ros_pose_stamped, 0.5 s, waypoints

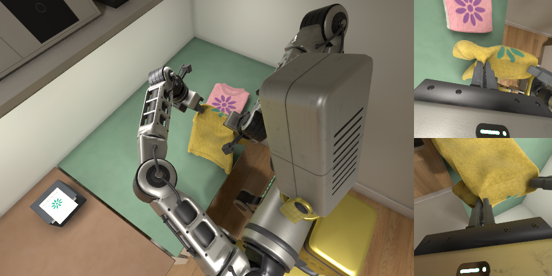R 298 -145 993, 42 -36 -83, 91 21 37, 4. L 445 -139 994, -27 -41 -87, -96 7 27, 4. Base. Camera 137 228 1595, 31 -41 -86, -81 -58 -2
right_pose: {position: {x: 0.2979, y: -0.1450, z: 0.9933}, orientation: {x: 0.630, y: 0.720, z: 0.005, w: 0.289}}
right_gripper: {position: 0.0038}
left_pose: {position: {x: 0.4452, y: -0.1386, z: 0.9936}, orientation: {x: 0.678, y: -0.690, z: 0.051, w: 0.248}}
left_gripper: {position: 0.0036}
base: {forward: 0.0000, left: 0.0000, turn_left: 0.000}

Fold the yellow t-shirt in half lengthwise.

right_pose: {position: {x: 0.3019, y: -0.1651, z: 1.0200}, orientation: {x: 0.610, y: 0.716, z: -0.043, w: 0.336}}
right_gripper: {position: 0.0009}
left_pose: {position: {x: 0.4508, y: -0.1597, z: 1.0203}, orientation: {x: 0.660, y: -0.685, z: 0.111, w: 0.286}}
left_gripper: {position: 0.0000}
base: {forward: 0.0003, left: 0.0001, turn_left: 0.001}
